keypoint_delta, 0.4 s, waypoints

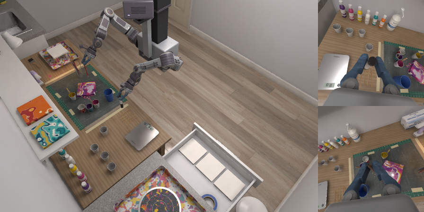R -558 1158 1287, -60 62 -51, -65 0 76, 5. L -269 1217 1003, -62 61 -49, -62 0 78, 14. Base. Camera 1529, 0 80 61, 100 0 0

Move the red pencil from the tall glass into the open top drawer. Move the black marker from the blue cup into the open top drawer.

R500500500498500503504500495 L500500500510500489493500510 B547613582
